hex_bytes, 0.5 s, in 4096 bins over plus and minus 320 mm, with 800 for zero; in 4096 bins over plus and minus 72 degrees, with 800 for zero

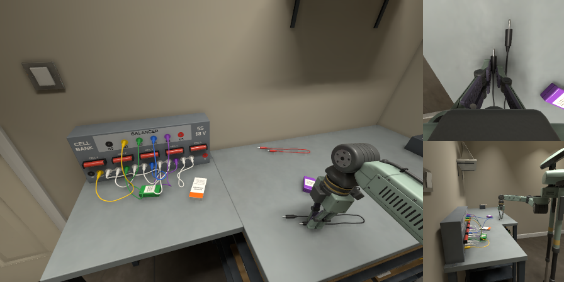R 317 498 334, -9 100 0, -2 0 100, 10. Base. Camera 517, 0 53 85, 100 0 0

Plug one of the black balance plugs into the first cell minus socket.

8648066727F7807853FEF800800800
